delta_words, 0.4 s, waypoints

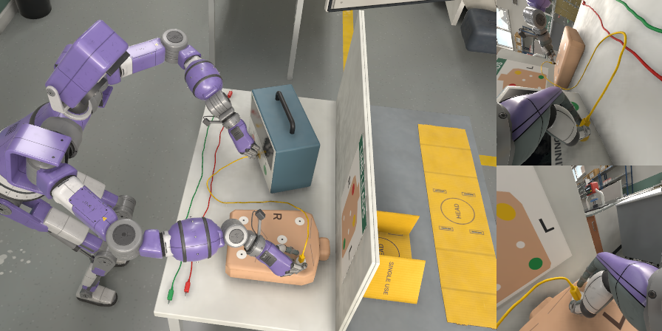R 208 1263 711, 69 61 38, 47 1 -88, 16, tips 15 25 124, 15 69 126, 6 43 74, -10 40 66. L 84 1299 1146, 59 79 17, -25 -2 97, 0, tips 23 -36 123, 16 -59 126, 7 -45 63, -10 -43 56. Base. Camera 1353, 4 77 64, 100 -5 0

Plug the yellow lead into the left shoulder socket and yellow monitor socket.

R down 1t500500500i500500500m500500500r500501499 L down 2 near 1 tipaway 0 open 4t500503499i499497499m500500500r500500500
